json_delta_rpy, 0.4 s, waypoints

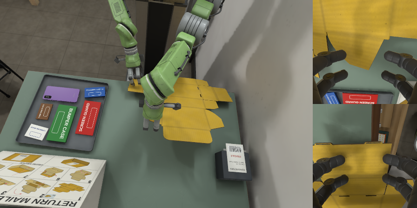R 334 -80 18, 48 25 -84, -87 0 -50, 57, tips 18 -37 137, 18 35 137, -18 37 137, -18 -36 136. L 570 0 149, -1 1 -100, 100 -1 -1, 57, tips 18 37 137, 18 -36 136, -18 -36 136, -18 36 137. Base. Camera 813 -29 808, -41 6 -91, -7 99 10

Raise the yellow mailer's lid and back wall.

{"right": {"position": {"x": 1.4, "y": -0.1, "z": -6.1}, "rotation": {"roll": -0.2, "pitch": 0.4, "yaw": -0.1}, "grip": 0.48, "thumb": {"thumb_x": 0.0, "thumb_y": 0.0, "thumb_z": 0.5}, "index": {"index_x": 0.0, "index_y": 4.0, "index_z": 2.7}, "middle": {"middle_x": 0.0, "middle_y": -0.1, "middle_z": 0.1}, "ring": {"ring_x": 0.0, "ring_y": -0.1, "ring_z": -0.1}}, "left": {"position": {"x": -17.3, "y": 0.4, "z": -33.3}, "rotation": {"roll": -0.2, "pitch": -0.4, "yaw": 0.1}, "thumb": {"thumb_x": 0.0, "thumb_y": 0.1, "thumb_z": 0.0}, "index": {"index_x": 0.0, "index_y": -0.3, "index_z": -0.1}, "middle": {"middle_x": 0.0, "middle_y": -0.4, "middle_z": -0.1}, "ring": {"ring_x": 0.0, "ring_y": 0.3, "ring_z": -0.6}}, "base": {"forward": -0.2, "left": 0.7, "turn_left": 0.0}}
